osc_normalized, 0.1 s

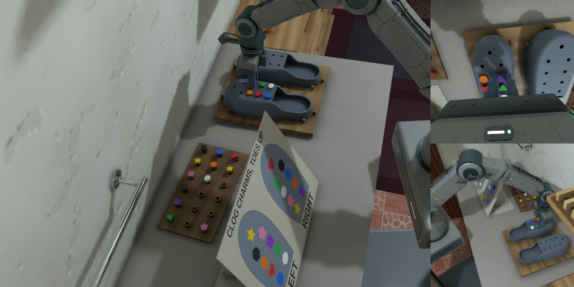R 555 -334 105, 0 0 -100, -28 -96 0, 16. Base. Camera 564 863 1272, 7 -63 -77, -100 -1 -8

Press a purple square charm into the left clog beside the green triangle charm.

[-0.002, -0.004, -0.040, 0.000, 0.000, 0.000, 0.84, 0.000, 0.000, 0.000]
